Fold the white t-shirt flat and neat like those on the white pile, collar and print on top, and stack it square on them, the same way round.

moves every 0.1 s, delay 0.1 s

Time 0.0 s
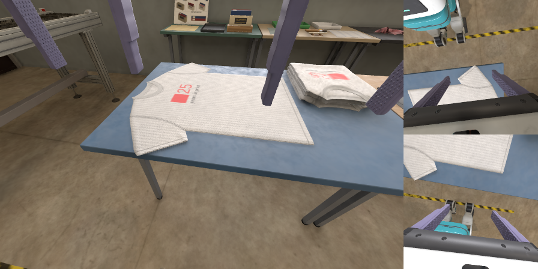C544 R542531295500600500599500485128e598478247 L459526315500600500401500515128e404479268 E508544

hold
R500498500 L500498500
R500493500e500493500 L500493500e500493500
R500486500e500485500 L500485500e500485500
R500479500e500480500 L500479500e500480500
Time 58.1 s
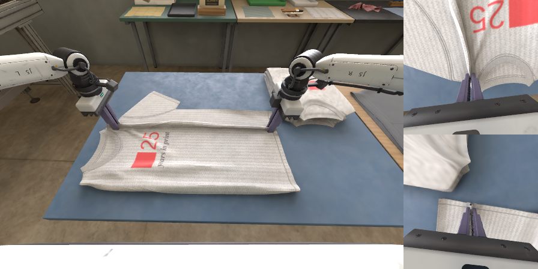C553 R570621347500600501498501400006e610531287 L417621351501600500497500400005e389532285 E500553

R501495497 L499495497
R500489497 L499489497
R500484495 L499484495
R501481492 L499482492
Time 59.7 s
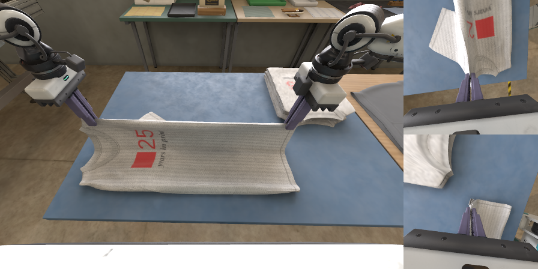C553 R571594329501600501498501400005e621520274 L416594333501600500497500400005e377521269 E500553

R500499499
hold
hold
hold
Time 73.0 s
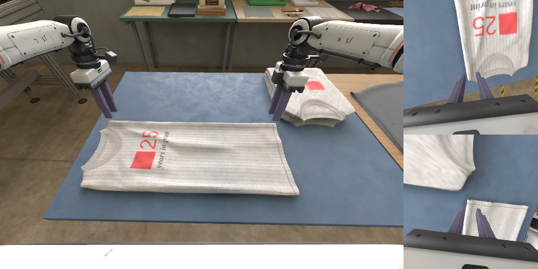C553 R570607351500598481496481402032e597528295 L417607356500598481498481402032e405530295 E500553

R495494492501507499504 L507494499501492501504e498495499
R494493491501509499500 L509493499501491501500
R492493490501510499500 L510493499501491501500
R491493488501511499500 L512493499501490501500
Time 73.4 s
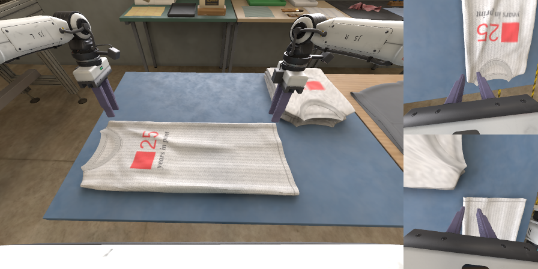C553 R567604348499599483485483403036e601525293 L420604355501598482510482402036e404527294 E500553

R489492487501512499505 L513492499501488501505
R487493485500513500500 L515492498501487501500
R486493484501513500500e506489494 L516493498501487501503
R484493484501513499500e505489494 L517494498501486501500
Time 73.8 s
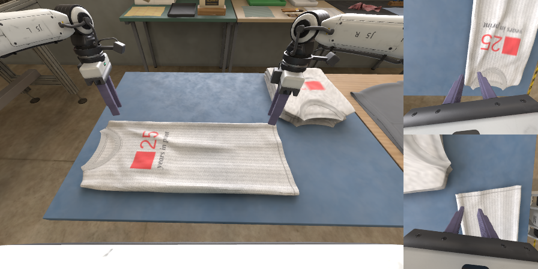C553 R562601342498599485468485407041e604523290 L426601355502599484527484405041e403525294 E500553

R482493483501514499505 L519494498501486501503
R480494482501515499500 L521494498502485501500
R479495481501516499503 L522495497502485501503
R477496480501516499500 L523495497501485501500
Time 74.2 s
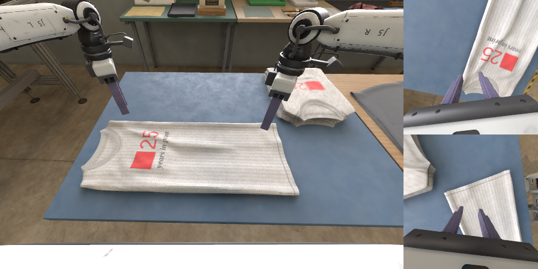C553 R555598334497599488448488415046e606518287 L434598354503599487547487413047e403522294 E500553

R475497480501516499503 L525497497501484501503
R473498479501517499500 L527498497502484501500
R472499479501517499503 L527499497502484501503
R470500478501516499500e487489504 L528499497501484501500e511492504
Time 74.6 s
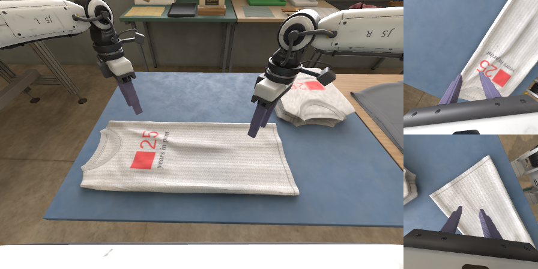C553 R544597326496600491429491430052e605515287 L445597352504599490567490426053e405520294 E500553

R469501478501516499503 L529501497501484501500
R468502478501516499500 L529502497502484502500
R467503478501516499503 L530502497502484501505
R467503479502515499500 L530503497501485501500
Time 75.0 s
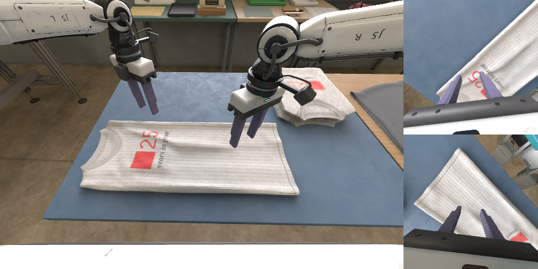C553 R530597316497600494414494450058e599510290 L457597351503600493583494444056e411517296 E500553

R467504479502515499500 L529504497501486501503
R467505479501515499500 L529505497501486501500
R467505480501514499505 L529505497502486501500
R467505481501513499500 L528506497502487501500
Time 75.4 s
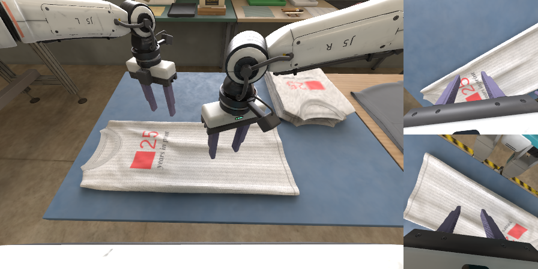C553 R516599307498600497404497471061e587507294 L470598349503600496593496464064e418516299 E500553

R469506482501512499500 L527506497501488501504
R471506483501511500500e468494504 L525506497501489501500
R473506484501510500503 L523506497501490501500
R475505486501509500500 L521505498501492500500
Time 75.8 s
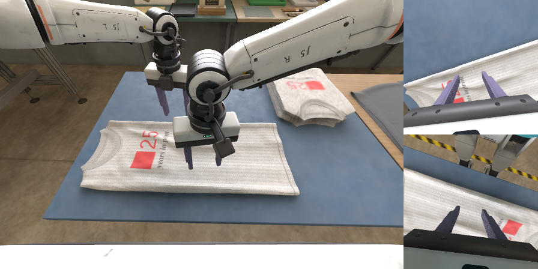C553 R502602299499600499401499488066e572505297 L482601348501600498598498482068e426516301 E500553

R478505488500508500500 L519505498501493500500
R482504490500507500500 L516504498501493500500
R485504492501505500500 L512504499501495501503
R491502496 L507502500
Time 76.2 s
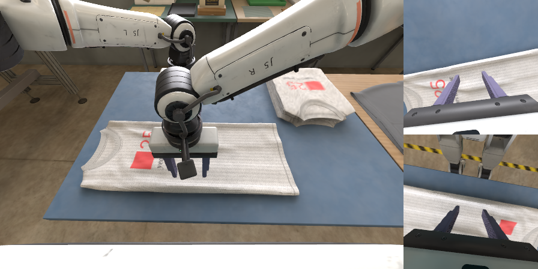C553 R493604294500600500400500501069e560504298 L490603347501600500600499494068e433517302 E500553

L503501499500499500500
R500500500 L500500500
hold
hold
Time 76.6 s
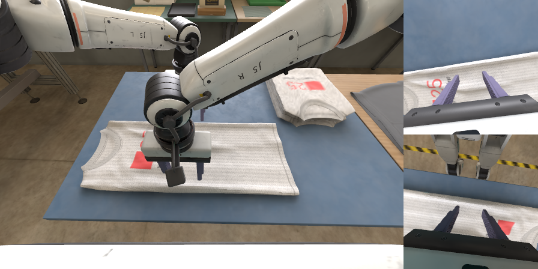C553 R490604293500600501400500503069e558504297 L492604347500600500600500496071e435517302 E500553

hold
R500503500 L500503500
R500506500 L500506500
R500511499 L499511501
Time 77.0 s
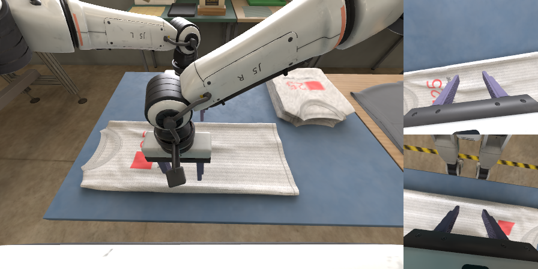C553 R490605293500600501400500503069e558505298 L492605347500600500600500496071e435517302 E500553

R501515499499500500500 L499515502
R500517499 L500518502
R500518500 L500519502500499500500
R500518500 L499518502
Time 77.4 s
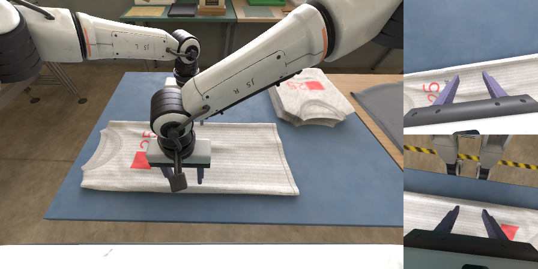C553 R490612292500600500400500503069e556508299 L492612347500600500600500497071e435521303 E500553

R500516500 L499517502
R500512499 L500513502
R500508500 L500508501
hold
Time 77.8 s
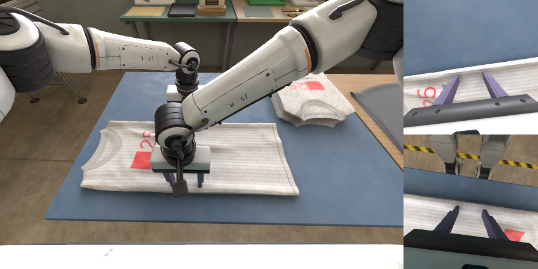C553 R490618292500600500400500503069e554512300 L492618348500600500600500497071e437525304 E500553

R500501500 L500501500500500500497
L500500500500500500496
L500500500500500500509
hold
hold
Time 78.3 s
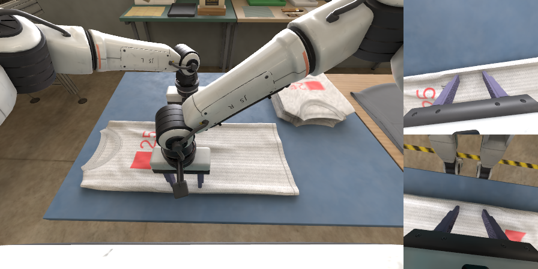C553 R490619292500600500400500503069e554512300 L492619348500600500600500497066e437526304 E500553

hold
hold
R500502500 L500502500
R500503500 L500503500
R500504500 L500504500
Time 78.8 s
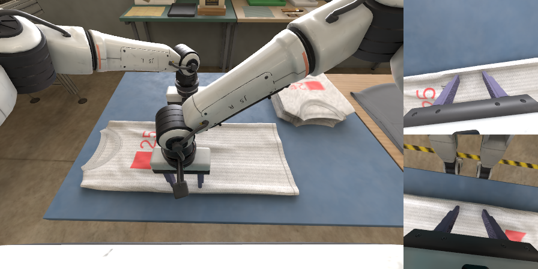C553 R490619292500600500400500503069e554512300 L492619348500600500600500497070e437526304 E500553

R500504500 L500504500
R500504500 L500505499
R500504500 L500505500
hold
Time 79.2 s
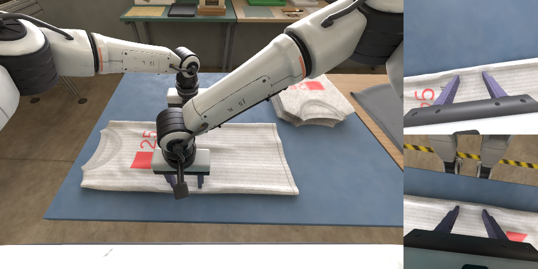C553 R490621292500600500400500503069e554513300 L492621348500600500600500497070e437527304 E500553

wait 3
R501502499499500500493 L500502500500500500492
hold
L500503500
R500503500500500500504
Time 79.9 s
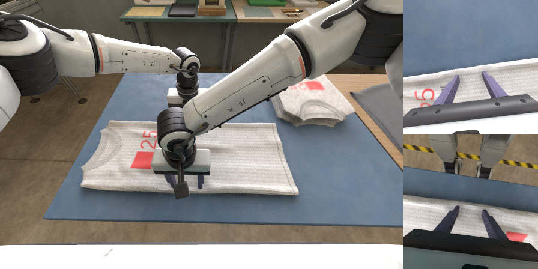C553 R490621292500600500400500503069e554514301 L492621348500600500600500497070e437527304 E500553

hold
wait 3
R501502500500500500497
hold
hold
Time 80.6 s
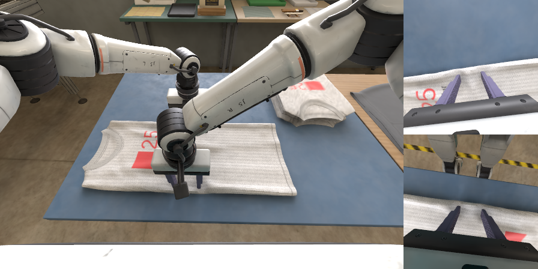C553 R490621292500600500400500503063e554514301 L492621349500600500600500497062e437527304 E500553

hold
R500502500499500500493 L500503499500500500490
hold
R501502500500500500497
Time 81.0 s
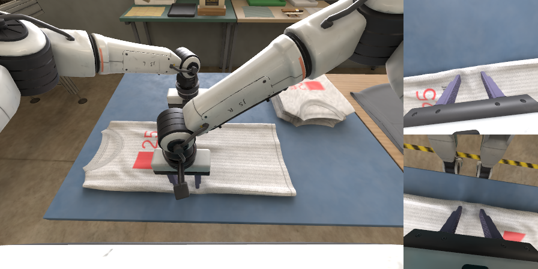C553 R490621292500600500400500503054e554514301 L492621348500600500600500497062e437527304 E500553

hold
hold
hold
R500502500500500500493 L499503500499500500492
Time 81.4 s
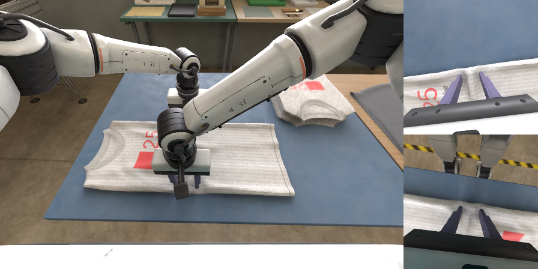C553 R490621292500600500400500503051e554514301 L492621348500600500600500497052e437527304 E500553

hold
hold
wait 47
R501502500499500500490 L500503500500500500490
hold
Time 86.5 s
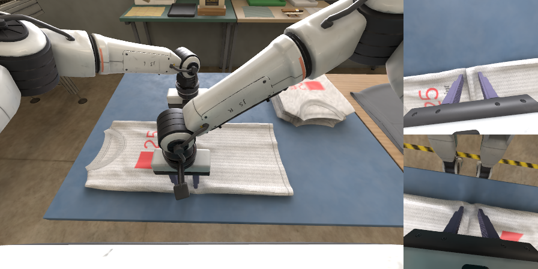C553 R490621292500600500400500503044e554513301 L492621348500600500600500497044e437527304 E500553

hold
hold
hold
hold
R500502500500500499492 L499503500500500500490
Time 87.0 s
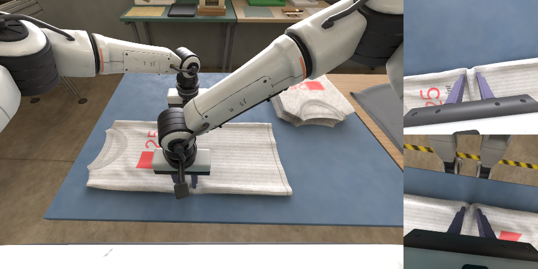C553 R490621292500600500400500503035e554514301 L492621348500600500600500497035e437527304 E500553

hold
R500502500500500500497
hold
hold
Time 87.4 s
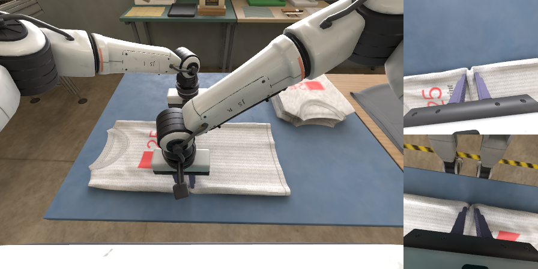C553 R490621292500600500400500503025e554514301 L492621349500600500600500497025e437527304 E500553

R501502500500500500493 L499503500500500500492
hold
hold
R501502500499500500491 L500503500499500500491
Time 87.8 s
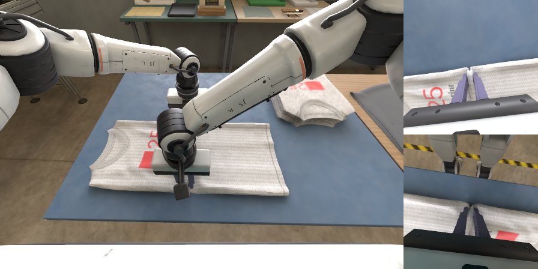C553 R490621292500600500400500503018e554513301 L492621349500600500600500497018e437527304 E500553

R501502500499500500491 L500503500499500500491
R500502500500500500495 L500503500500500500494
R500502500500500499495 L500503500500500500494
L500503500500500500494
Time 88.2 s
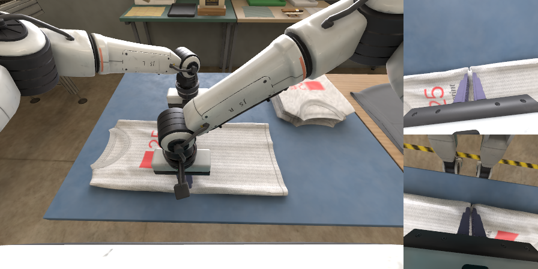C553 R490621292500600500400500503007e554514301 L492621349500600500600500497011e437527304 E500553

hold
hold
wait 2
R500499499 L500500500e502497500
R500496499 L500497500
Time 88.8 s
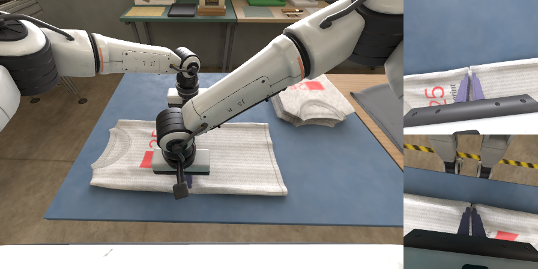C553 R490621292500600500400500503007e553514301 L492621349500600500600500497008e437527304 E500553

R500492500 L500492500
R500489500 L500488500
R500486500 L500486500
R500484500 L500485501
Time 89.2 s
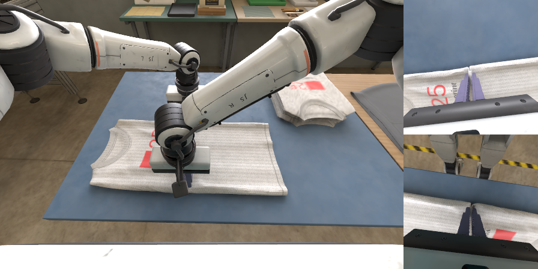C553 R490617292500600500400500503007e555512300 L492617348500600500600500497008e437524304 E500553

R500483499 L500483501
R500482499 L500482501
R500481500 L500480500
R500480500 L500479501
